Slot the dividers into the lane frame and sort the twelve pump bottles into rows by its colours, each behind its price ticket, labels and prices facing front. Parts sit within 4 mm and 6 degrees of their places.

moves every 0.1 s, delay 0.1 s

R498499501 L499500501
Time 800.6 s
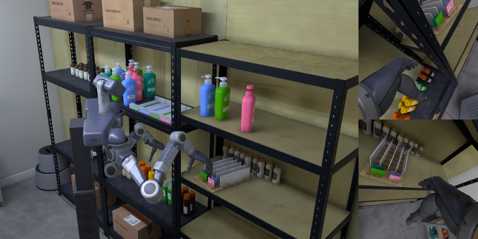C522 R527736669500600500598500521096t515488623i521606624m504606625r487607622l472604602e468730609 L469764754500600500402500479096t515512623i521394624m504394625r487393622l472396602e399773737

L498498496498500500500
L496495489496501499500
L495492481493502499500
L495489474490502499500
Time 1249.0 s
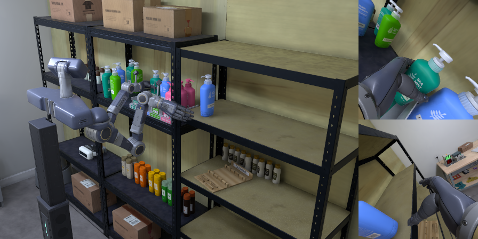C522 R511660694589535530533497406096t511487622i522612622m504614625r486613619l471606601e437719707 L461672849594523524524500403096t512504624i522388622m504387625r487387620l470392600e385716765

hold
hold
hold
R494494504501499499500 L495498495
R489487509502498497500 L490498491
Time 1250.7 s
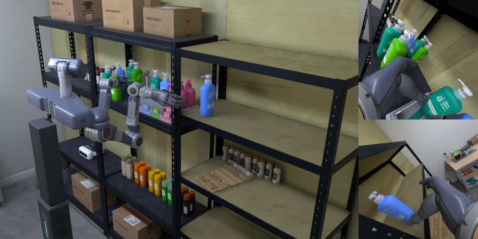C522 R500645707589523540541500409096t511487622i522612622m504614625r486613619l471606601e434711715 L412660842581524553556497417096t512504624i522388622m504387625r487387620l470392600e383720763

L453486501502485501500
L453486502502484501500
L453486503501485500500
L453487505501486500500
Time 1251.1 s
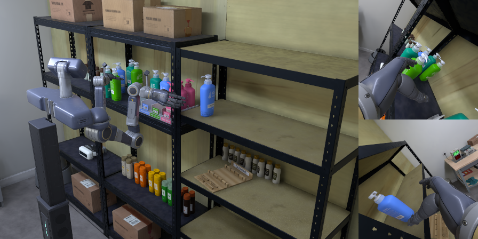C522 R500645707589523540541500409096t511487622i522612622m504614625r486613619l471606601e434711715 L390654845566523571573499432096t512504624i522388622m504387625r487387620l470392600e383717767

L453487505501488500500
L453487505500491500500
L455488505500493500500
L460489505500495500500
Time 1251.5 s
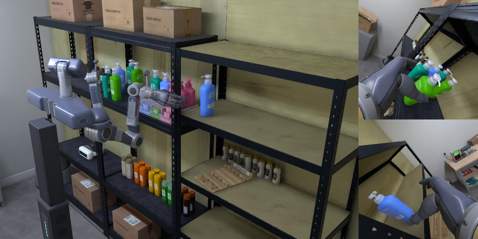C522 R500645707589523540541500409096t511487622i522612622m504614625r486613619l471606601e434711715 L369649848555523580583500444096t512504624i522388622m504387625r487387620l470392600e382712775

L465490504
L471492503
L477494502
L483495501
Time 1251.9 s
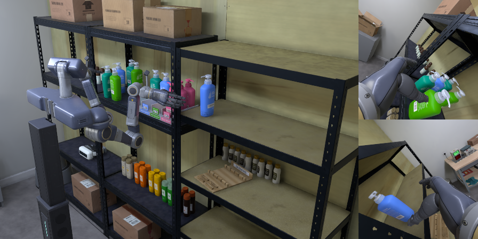C522 R500645707589523540541500409096t511487622i522612622m504614625r486613619l471606601e434711715 L356645850553523581584500445096t512504624i522388622m504387625r487387620l470392600e380706782

L491497500
hold
L500499498
hold
hold
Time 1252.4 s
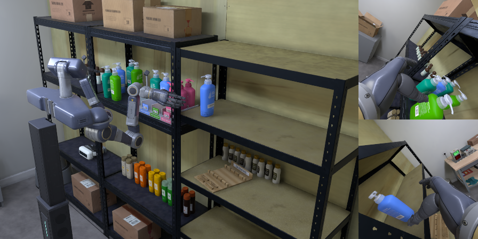C522 R500645707589523540541500409096t511487622i522612622m504614625r486613619l471606601e434711715 L354645851553523581584500445096t512504624i522388622m504387625r487387620l470392600e380704784

hold
hold
R498500499 L500499498
hold
hold
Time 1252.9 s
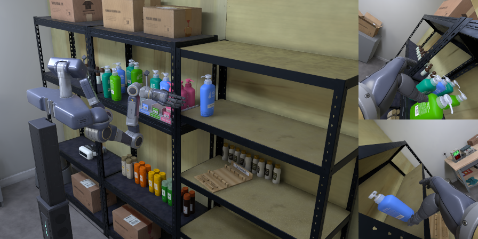C522 R499645707589523540541500409096t511487622i522612622m504614625r486613619l471606601e434712715 L354645851553523581584500445096t512504624i522388622m504387625r487387620l470392600e380704783

hold
B500503500
B501508500
B502515500
B503523500
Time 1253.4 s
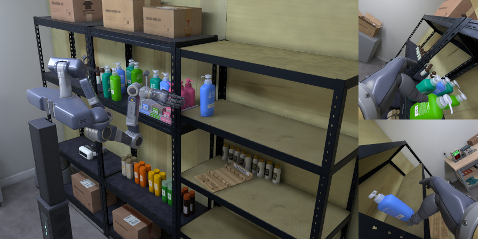C522 R499645708589523540541500409096t511487622i522612622m504614625r486613619l471606601e432712718 L354644851553523581584500445096t512504624i522388622m504387625r487387620l470392600e378704786

B504531500
R495498504 B505537499
B506543499
B507548500
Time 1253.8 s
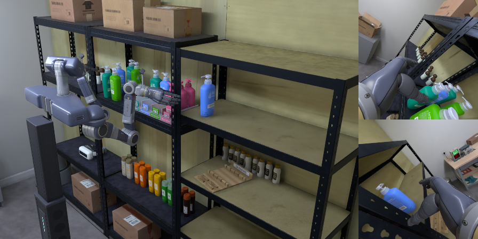C522 R490645720589523540541500409096t511487622i522612622m504614625r486613619l471606601e423712731 L345645864553523581584500445096t512504624i522388622m504387625r487387620l470392600e368704800

B507553500
L498500499 B507556499
B508559499
B508560499
